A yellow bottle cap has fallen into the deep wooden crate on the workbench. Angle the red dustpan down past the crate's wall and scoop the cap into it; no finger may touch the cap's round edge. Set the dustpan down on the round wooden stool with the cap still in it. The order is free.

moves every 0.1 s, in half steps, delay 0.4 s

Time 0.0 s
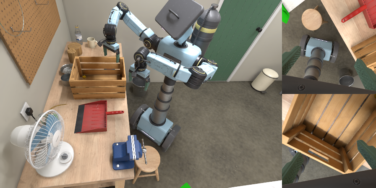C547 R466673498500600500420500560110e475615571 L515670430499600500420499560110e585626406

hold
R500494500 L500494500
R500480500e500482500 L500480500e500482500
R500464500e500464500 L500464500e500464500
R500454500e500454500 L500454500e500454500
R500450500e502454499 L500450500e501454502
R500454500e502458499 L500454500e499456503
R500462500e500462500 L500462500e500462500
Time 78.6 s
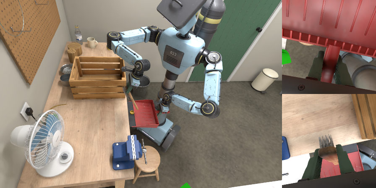C547 R499685431463593495487500599029e471634492 L565759442478598496484500599022e626677396

R474428526501498493500e482458540
R467424539501498493500e479446556
R467432551501500490500e475452569
R467446567502502487500e473474578
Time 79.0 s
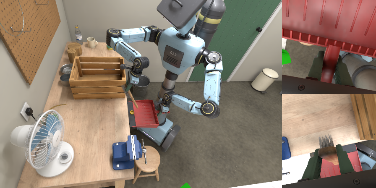C547 R497680433465594495487500599029e470630494 L565759442478598496484500599022e626677396

R466460582503500489500
R465468589501500490500 L501498497500500504500
R466470593501500490500 L504496495499500507500
R467474595503500489500 L507496492498500513500
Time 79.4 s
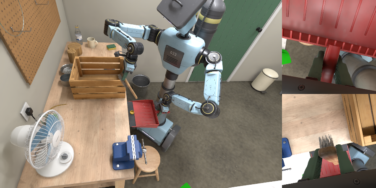C547 R490665442472596495486501599029e465619506 L565759442478598496484500599022e626677396

R469478596501500490500 L507494489497500515500
R474486600502500492500 L507494484496500518500
R478494600 L503496485497500520500
R481498600502498496500 L500496484496500521500e535496501
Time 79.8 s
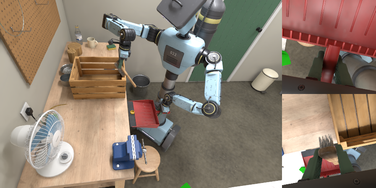C547 R483658462480598496486501599029e460619527 L565759441475597496484500599022e628677396

R484500601 L496496484497500523500e533496502
R483500604502498496500 L496496484497500523500e535502505
R483502604502498495500 L497498486496500518500e534506508
R482502602 L498496488497500515500e527504508
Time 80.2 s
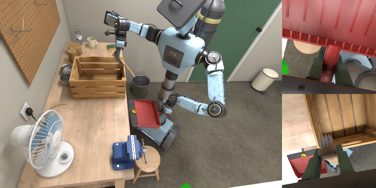C547 R477655484485599497485501599029e459623550 L566758438463593494484500599022e636677395

R483500604501498497500 L499496489498500513500e525504507
R483500604502498496500 L498498492498500513500
R483500604502498496500e574522589 L498498492498500513500e515502505
R482502602e586508587 L498496492500500512500e517502506
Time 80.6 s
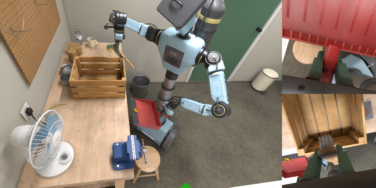C547 R473656507488599497483501599029e465630573 L565758434450586492485500599022e643677396

R479504601502498496500e590502578 L498496492499500510500e520504507
R475510597e590494566 L500498491497500511500e519506510
R466520590501498497500e592478556 L498496492497500511500e517504509
R456532585501496497500e585464544 L497496495500500509500e513504506
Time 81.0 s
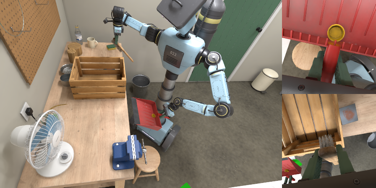C547 R470656530491600498482501598029e480637594 L565757433443582491485500599022e648677397

R451540580502496496500e570450529 L499498498501500506500
R448542578502496496500e549460518
R445544577 L499498498
R444546576501496497500
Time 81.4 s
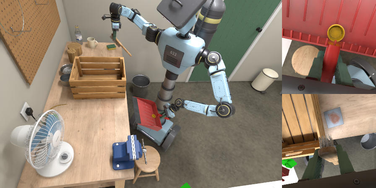C547 R463660550494600498480501598029e500636609 L565757431438578490485500599022e651678399

R446548575502496496500
R448548571502496496500
R448550566502496496500e484514495
R450556554501496497500
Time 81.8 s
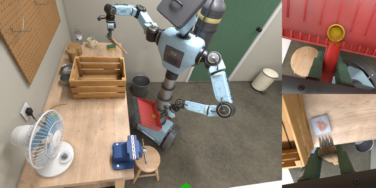C547 R452669568496600498477501597029e512628614 L565757431437577491485499599022e652678399

R452562541
R453568531500498500500
R455570526502498499500
R457568522502496499500
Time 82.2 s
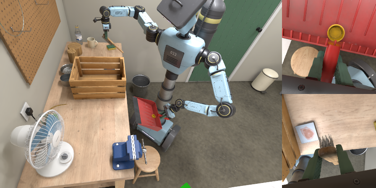C547 R440680583499600499475501597029e510630613 L564757431437577491485499599022e652678399

R461562520
R471546514
R482528508
R490514503
